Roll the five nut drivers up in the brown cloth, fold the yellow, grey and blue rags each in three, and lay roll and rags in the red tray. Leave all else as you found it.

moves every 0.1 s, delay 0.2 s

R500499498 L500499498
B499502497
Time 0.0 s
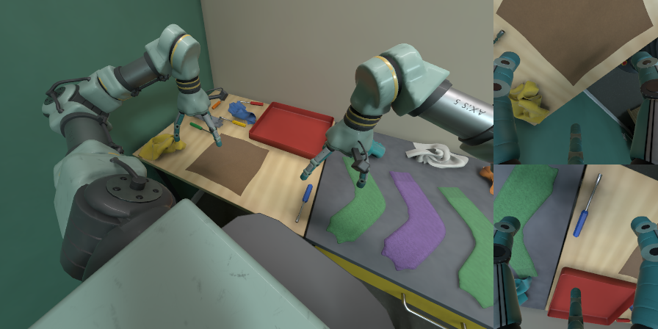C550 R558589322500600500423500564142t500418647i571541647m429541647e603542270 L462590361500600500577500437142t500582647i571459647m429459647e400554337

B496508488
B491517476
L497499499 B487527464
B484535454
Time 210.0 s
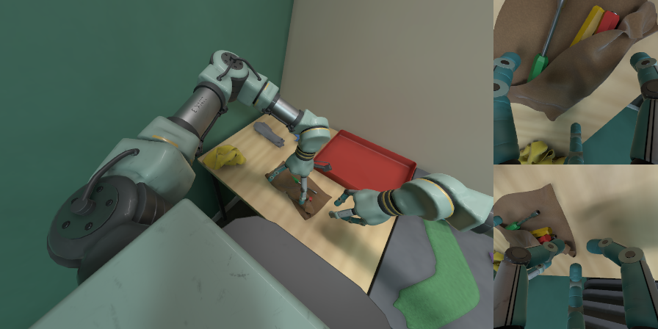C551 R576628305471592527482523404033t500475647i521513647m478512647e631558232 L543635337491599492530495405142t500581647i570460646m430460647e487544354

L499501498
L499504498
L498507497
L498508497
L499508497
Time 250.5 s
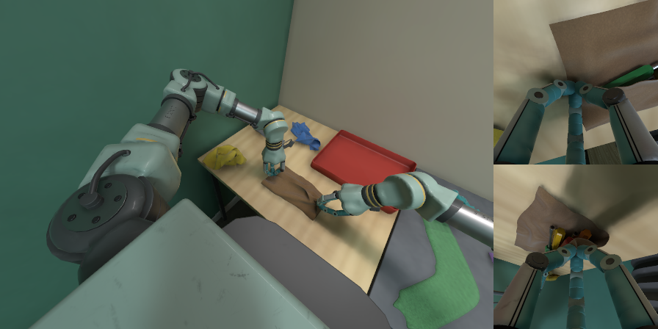C551 R567632314455585528437492423000t500492648i506506649m494505648e627568237 L529644356510599491588487454000t500505646i506496647m494496646e459555358

R500501499492519506500
R500500500492519506500
R500500500493519507500e500503499
R499499499493519507500
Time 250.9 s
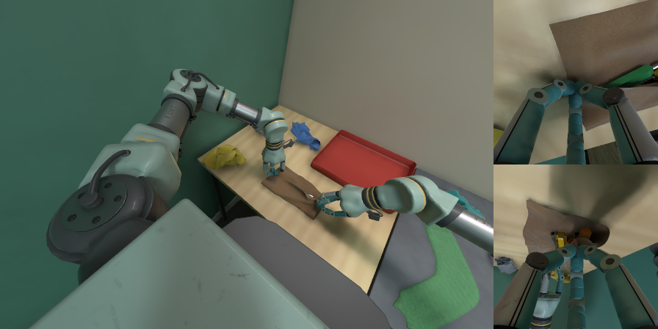C551 R567633314455584531421480442000t500492648i506506649m494505648e627571235 L529644356510599491588487454000t500505646i506496647m494496646e459555358

R499500499493519507500
R499499499492519507500
R500500500492519507500
R500500499492518507500
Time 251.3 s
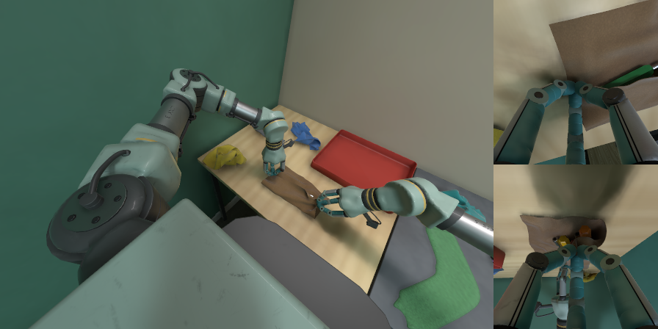C551 R567633315456583534412468464000t500492648i506506649m494505648e628572234 L529643356510599491588487454000t500505646i506496647m494496646e459555358

R500500499492518507500
R500500499492518507500
R500500500491519507500
R500500500491518507500
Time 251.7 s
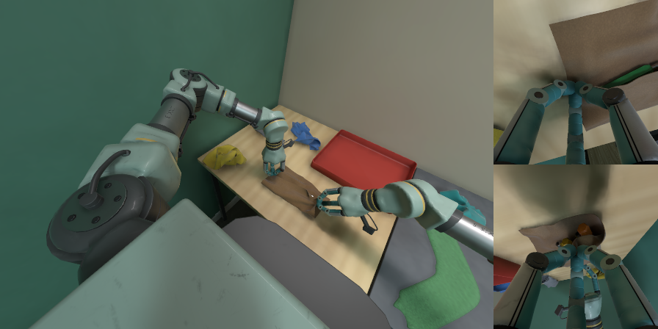C551 R567633315457583536410458489000t500492648i506506649m494505648e627574233 L529643356510599491588487454000t500505646i506496647m494496646e459555358

R500500500492518507500
R500500499492518507500
R500500499492519507500
R500500499492519508500
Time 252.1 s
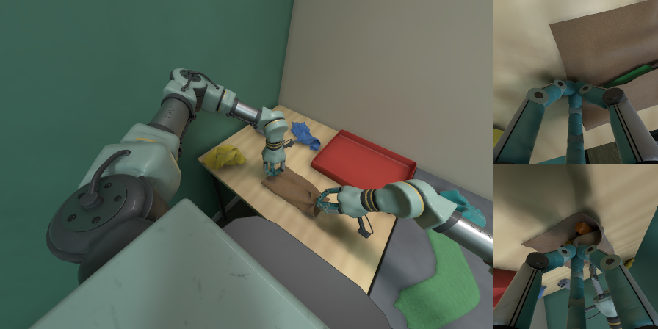C551 R567634315458583537415450514000t500492648i506506649m495505648e627576233 L529643356510599491588487454000t500505646i506496647m494496646e459555358

R500500500492518508500
R500500499492518507500
R500499500492517507500
R500499499493515506500
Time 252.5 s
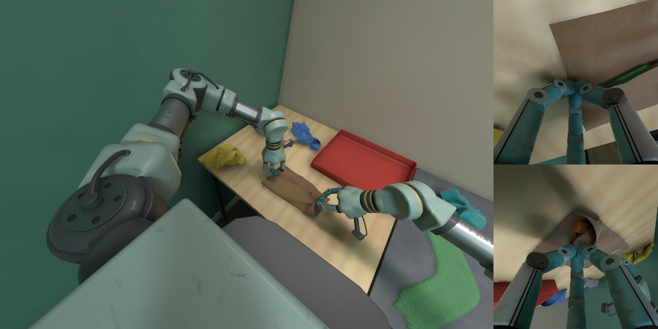C551 R567634315458583538426445539000t500492648i506506649m495505648e626579232 L529643356510599491588487454000t500505646i506496647m494496646e459555358

R500499499495510504500
hold
R499499499
hold
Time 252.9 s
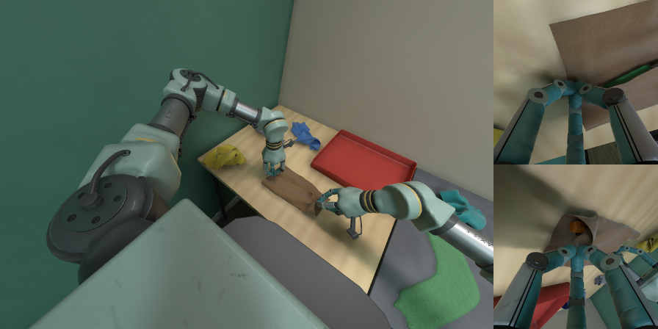C551 R568634315459583538439445557000t500492648i506506649m495505648e626581232 L529643356510599491588487454000t500505646i506496647m494496646e459555358

hold
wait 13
L500494499
L501489500500501500500
L506482500499504500500
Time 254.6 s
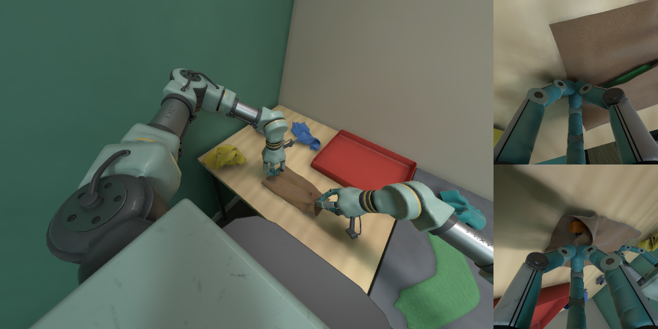C551 R567634315460583538440445557000t500492648i506506649m495505648e626581232 L529643356510599491588487454000t500505646i506496647m494496646e459555358

L513479498498508500500
L521482493497513500500
L526489489496517500500
L529495487496520500500
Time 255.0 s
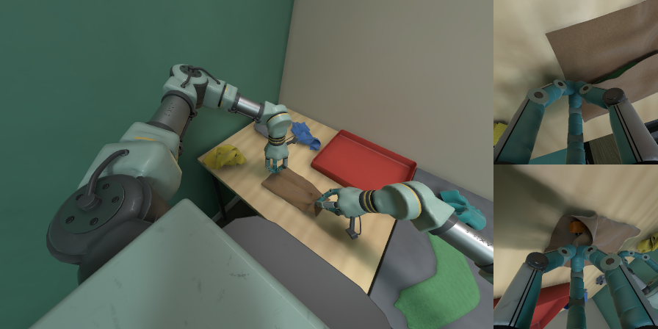C551 R567634315460583538440445557000t500492648i506506649m495505648e626581232 L532638356509599489585486449000t500505646i506496647m494496647e461552358

L530497487496521500500
L530497487496521500500
L530497487496521500500t500491496i490506494m510506494
L530497487496521500500t500496499i496503498m504503498
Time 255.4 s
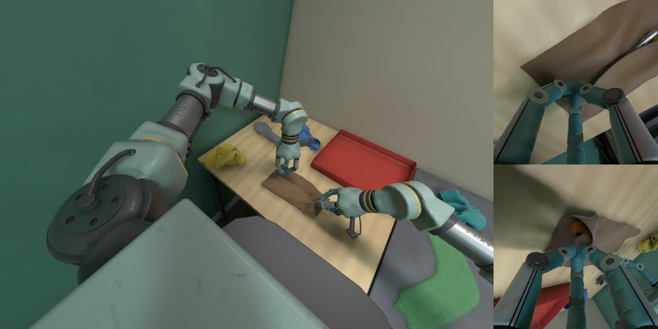C551 R567634315460583538440445557000t500492648i506506649m495505648e626581232 L542636352506598482570483430000t500505646i506496647m494496647e472551357

L530497486496520500500t500496498
L528499484496518501500
L527502481497515501500i495503497m505503497
L526505478497513500500
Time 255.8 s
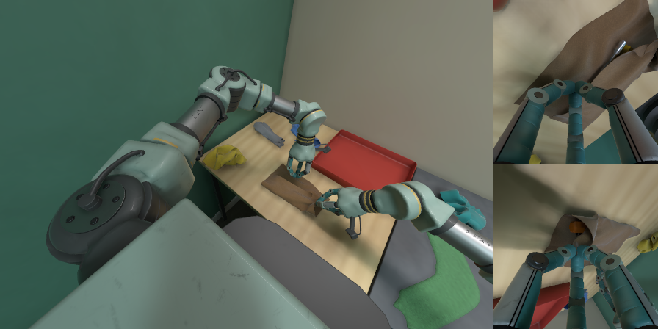C551 R567634315460583538440445557000t500492648i506506649m495505648e626581232 L553636347500597476550479416000t500506647i507495647m493495647e486552355

L525507477498511500500
L522509478498510500500
L519511480499508500500
L512512486499505500500
